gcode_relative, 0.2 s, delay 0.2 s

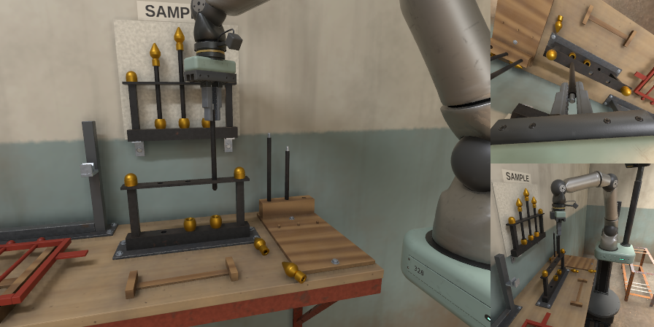R 485 -283 297, 1 -1 -100, 85 53 0, 11. Base. Camera 550 364 312, -21 -96 -19, -98 21 -1

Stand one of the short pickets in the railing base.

G91 G1 X0.1 Y-0.2 Z-25.8 A0.0 B0.0 C0.0 S0.2
